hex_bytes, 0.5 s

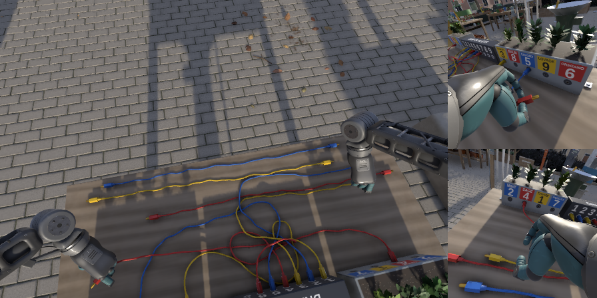R 468 721 202, 34 94 1, 1 1 -100, 15, tips 17 26 106, 17 68 108, 6 43 74, -10 40 66. L -346 715 -87, -16 92 -36, -91 1 42, 3, tips 18 -34 106, 21 -58 108, 7 -45 62, -10 -43 55. Base. Camera 794, 0 92 40, 100 0 0

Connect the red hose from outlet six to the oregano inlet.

89778F94086586B6DDD86800800800800800800800800800800800800A2E864A2FA6E7DF240FFF7FD7E67F38048137F4800800800800800800800800800
